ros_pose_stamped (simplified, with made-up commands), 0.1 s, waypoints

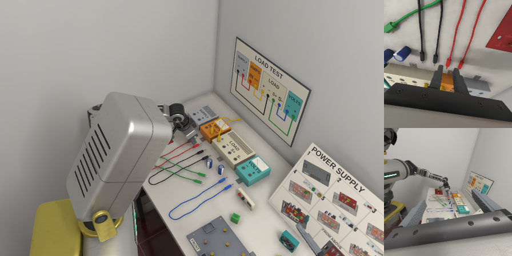R 424 -140 1271, -17 98 -7, 90 18 40, 110. L 364 518 915, 32 12 -94, -34 94 0, 24. Base. Camera 173 -401 1961, 14 68 -72, 98 -20 0
right_pose: {position: {x: 0.4237, y: -0.1401, z: 1.2706}, orientation: {x: -0.348, y: -0.643, z: -0.536, w: 0.421}}
right_gripper: {position: 0.1100}
left_pose: {position: {x: 0.3644, y: 0.5181, z: 0.9153}, orientation: {x: -0.169, y: 0.971, z: 0.031, w: 0.169}}
left_gripper: {position: 0.0244}
base: {forward: 0.0000, left: 0.0000, turn_left: 0.000}

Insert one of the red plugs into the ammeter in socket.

right_pose: {position: {x: 0.4228, y: -0.1409, z: 1.2712}, orientation: {x: -0.348, y: -0.643, z: -0.536, w: 0.421}}
left_pose: {position: {x: 0.3668, y: 0.5196, z: 0.9093}, orientation: {x: -0.172, y: 0.970, z: 0.029, w: 0.169}}
